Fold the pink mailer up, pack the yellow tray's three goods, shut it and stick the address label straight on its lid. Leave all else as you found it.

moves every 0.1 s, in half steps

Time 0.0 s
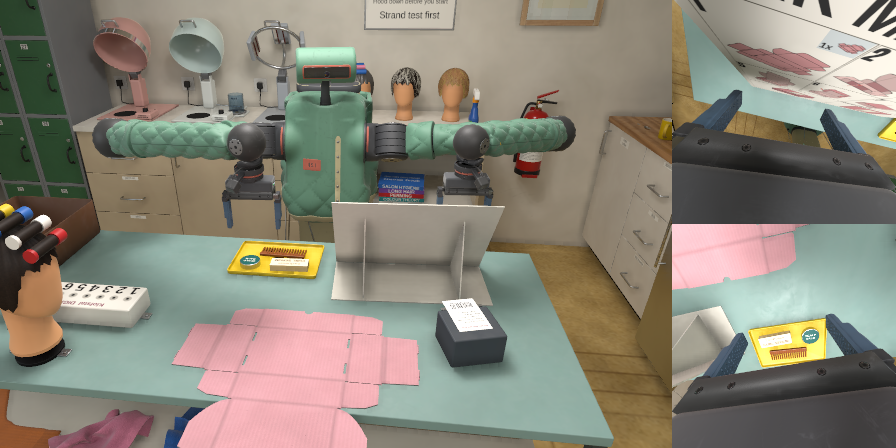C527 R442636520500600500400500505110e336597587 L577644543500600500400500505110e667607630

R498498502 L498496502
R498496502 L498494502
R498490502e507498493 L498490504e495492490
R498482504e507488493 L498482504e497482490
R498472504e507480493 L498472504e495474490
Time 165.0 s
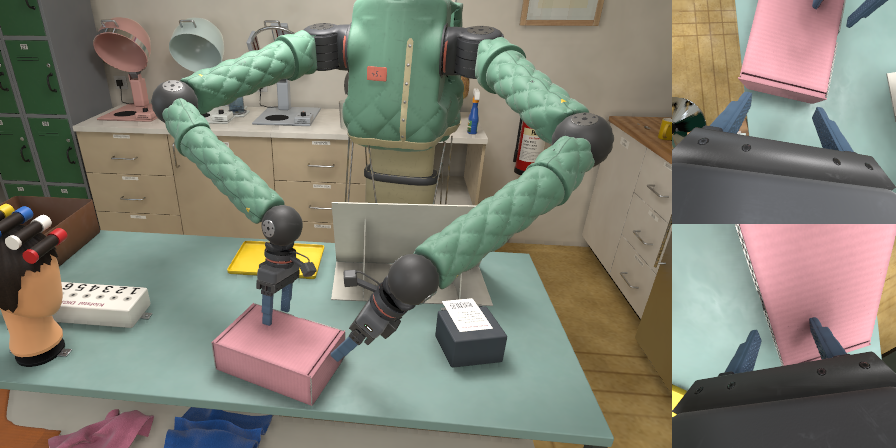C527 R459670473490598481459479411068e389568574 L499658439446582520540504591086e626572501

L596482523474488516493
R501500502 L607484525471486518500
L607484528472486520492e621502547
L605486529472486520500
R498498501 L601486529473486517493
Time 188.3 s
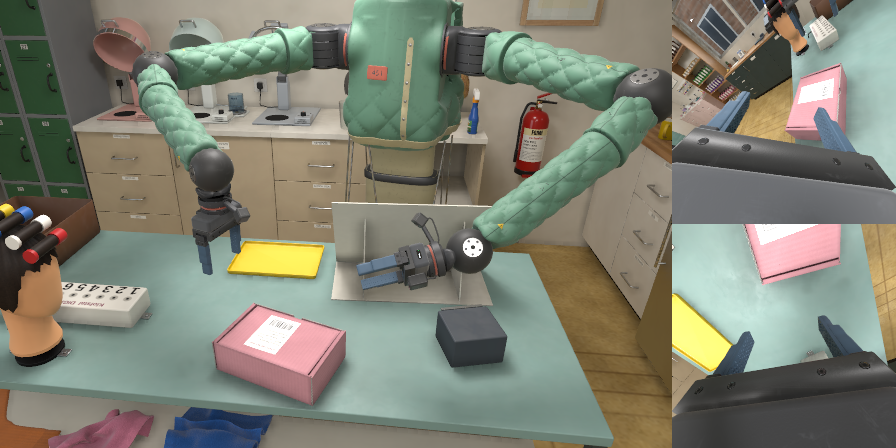C527 R430639483499600500456500410090e372553592 L505629451403523492512576564090e655552508

done
